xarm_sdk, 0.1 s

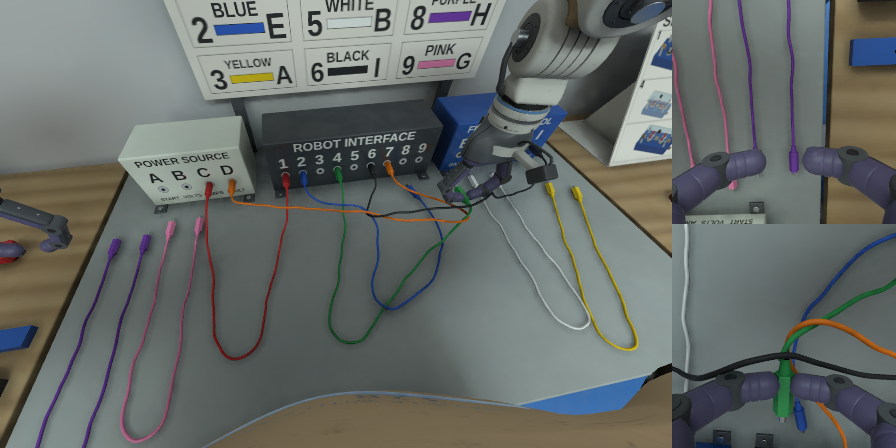R 362 -283 86, 0 1 -100, -6 100 1, 6, tips 0 -11 130, 0 11 131. L 345 340 126, 0 0 -100, 0 100 0, 23, tips 0 20 131, 0 -19 131. Base. Camera 108 -13 415, 59 -11 -80, -18 -98 0
right.set_servo_cartesian([361.5, -282.6, 86.3, 179.6, 0.2, -176.5])
right.set_gripper_position(40)
right.move_thumb(0.0, -11.1, 130.0)
right.move_index(0.0, 11.4, 130.7)
left.set_servo_cartesian([344.5, 339.7, 125.8, -180.0, -0.1, 179.8])
left.set_gripper_position(153)
left.move_thumb(0.0, 20.1, 130.5)
left.move_index(0.0, -19.2, 131.2)
base.move(0.0, 0.0, 0.0)

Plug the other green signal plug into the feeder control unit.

right.set_servo_cartesian([361.2, -340.4, 85.8, 180.1, -0.1, -177.5])
right.set_gripper_position(0)
right.move_thumb(0.0, 3.3, 120.5)
right.move_index(0.0, -10.2, 115.2)
left.set_servo_cartesian([344.8, 340.2, 125.4, -180.0, 0.0, 179.8])
left.move_thumb(0.0, 20.7, 130.5)
left.move_index(0.0, -19.0, 131.1)
